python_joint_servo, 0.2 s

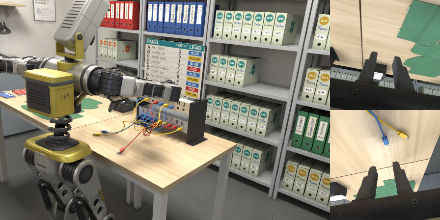R joints 77 29 -87 116 75 -63 7, 368 39 161, 8 48 -87, -99 17 0, 29. L joints 106 99 -111 130 73 -60 24, 383 370 186, 49 -9 -87, 18 98 0, 29. Torso joints 443. Base. Camera -805 -940 647, 84 46 -30, 50 -86 7
right.servo_j([1.343, 0.500, -1.512, 2.016, 1.316, -1.102, 0.114])
right.gripper.move(0.029)
left.servo_j([1.854, 1.734, -1.943, 2.262, 1.272, -1.041, 0.418])
left.gripper.move(0.029)
torso.move(0.443)
base.move(0.000, 0.000, 0.000)

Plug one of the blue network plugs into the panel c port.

right.servo_j([1.299, 0.409, -1.538, 1.910, 1.311, -1.064, 0.015])
left.servo_j([1.848, 1.759, -1.935, 2.254, 1.284, -1.043, 0.382])
